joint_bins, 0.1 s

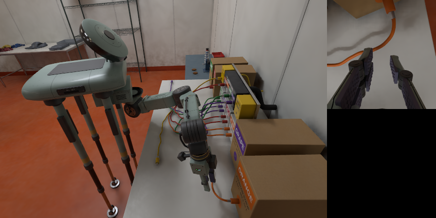R joints 32 112 85 71 -96 -98 -70, 479 -581 95, 20 -13 -97, -55 -83 -1, 28. Torso joints 542. Base. Camera 302 -917 682, 9 82 -56, 98 -16 -8

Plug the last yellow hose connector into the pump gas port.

120 127 122 144 126 130 133 60 129 128 128 128
